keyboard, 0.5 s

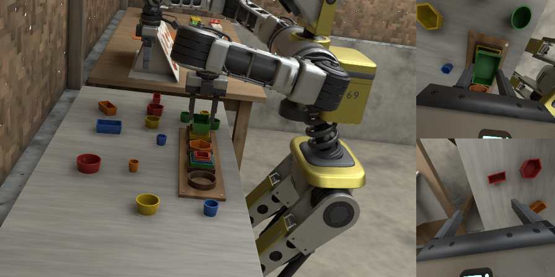R -142 448 1605, 0 100 0, 5 0 -100, 110. L 52 502 1292, 0 100 0, 100 0 5, 49. Base. Camera 581, 6 40 91, 99 -14 0

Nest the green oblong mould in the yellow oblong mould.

L> a1 f25 w1 x4
